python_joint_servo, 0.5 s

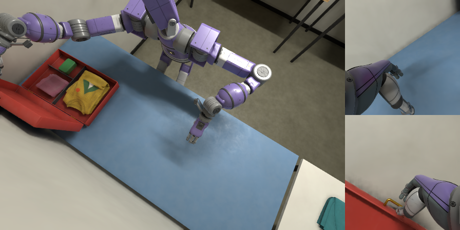R joints 111 47 -25 63 52 -59 -2, 715 -455 1239, 63 -2 -78, 78 -5 63, 22, tips 15 28 125, 21 65 126, 4 65 126, -13 66 121. L joints 107 96 -82 130 64 -56 42, 430 351 928, -1 0 -100, -100 1 1, 84, tips 15 3 124, 21 -97 126, 4 -96 125, -13 -97 122. Torso joints 383. Base. Camera 725 295 1899, -32 -9 -94, -47 88 8
right.servo_j([1.935, 0.827, -0.434, 1.094, 0.906, -1.030, -0.043])
right.gripper.move(0.022)
right.move_thumb(0.015, 0.028, 0.125)
right.move_index(0.021, 0.065, 0.126)
right.move_middle(0.004, 0.065, 0.126)
right.move_ring(-0.013, 0.066, 0.121)
left.servo_j([1.871, 1.668, -1.438, 2.267, 1.120, -0.977, 0.732])
left.gripper.move(0.084)
left.move_thumb(0.015, 0.003, 0.124)
left.move_index(0.021, -0.097, 0.126)
left.move_middle(0.004, -0.096, 0.125)
left.move_ring(-0.013, -0.097, 0.122)
torso.move(0.383)
base.move(0.000, 0.000, 0.000)

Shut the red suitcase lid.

right.servo_j([1.987, 0.759, -0.450, 0.957, 0.905, -0.964, -0.141])
left.move_index(0.021, -0.097, 0.125)
left.move_middle(0.004, -0.097, 0.125)
